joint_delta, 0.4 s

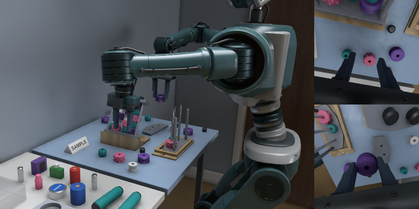R joints 99 37 -101 117 -86 82 -6, 382 -109 183, 0 0 -100, 100 -7 0, 41. L joints 86 34 -100 104 -97 82 -24, 437 126 110, 1 5 -100, -100 8 -1, 44. Torso joints 381. Base. Camera -58 1092 510, 34 -90 -28, -93 -36 4

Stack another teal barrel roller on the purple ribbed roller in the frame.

R528445541592540516646487 L448504494359488430363500 T499 B500500500
